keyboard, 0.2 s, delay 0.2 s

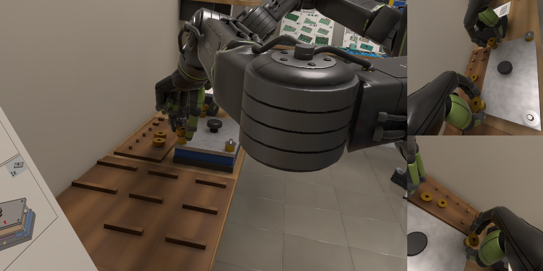R 22 254 876, 0 100 1, -97 0 26, 32, tips 15 23 124, 24 69 125, 6 71 125, -10 40 63, -21 40 57. L -14 255 698, 1 100 0, 45 0 -89, 32, tips 15 -23 124, 24 -70 125, 6 -70 125, -10 -41 62, -22 -39 57. Base. Camera 327, 3 35 93, 100 -10 0

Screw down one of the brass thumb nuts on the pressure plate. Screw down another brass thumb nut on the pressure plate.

R> d1 q15 x1 ring 0 0 1 L> q15 x1 ring 0 0 1
